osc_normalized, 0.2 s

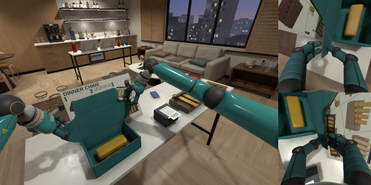R 685 -105 991, 30 43 -85, 95 -6 31, 12, tips 0 -14 145, 12 15 146, -12 15 146. L 655 203 989, 38 -36 -85, -92 -23 -32, 16, tips 0 17 145, 12 -16 147, -12 -16 147. Base. Camera 163 134 1366, 75 -45 -49, -53 -85 -4

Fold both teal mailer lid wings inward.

[0.000, 0.000, 0.000, 0.000, 0.000, 0.000, 0.79, 0.000, 0.003, 0.003, 0.000, -0.003, 0.005, 0.000, -0.004, 0.005, 0.000, 0.000, 0.000, 0.000, 0.000, 0.000, 0.78, 0.000, -0.010, 0.003, 0.000, 0.012, 0.004, 0.000, 0.013, 0.000, 0.000, 0.000, 0.000]
